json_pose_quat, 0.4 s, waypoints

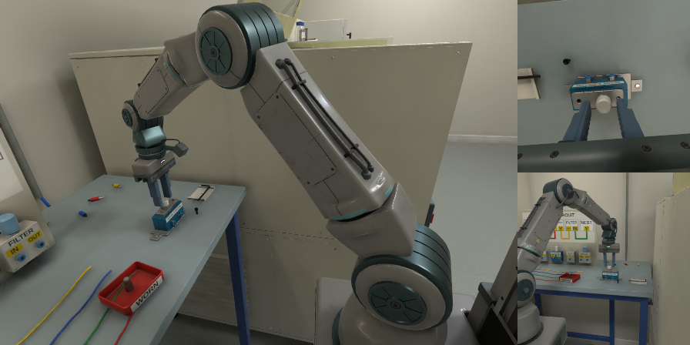R 576 -243 86, 0 0 -100, 5 100 0, 34. Base. Camera 184 312 453, 20 -87 -44, -98 -20 -5
{"arm": {"position": [0.576, -0.243, 0.086], "rotation": [0.002, 0.027, 1.000, 0.000], "gripper": 0.034}, "base": [0.000, 0.000, 0.000]}

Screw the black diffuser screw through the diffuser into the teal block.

{"arm": {"position": [0.534, -0.280, 0.105]}}
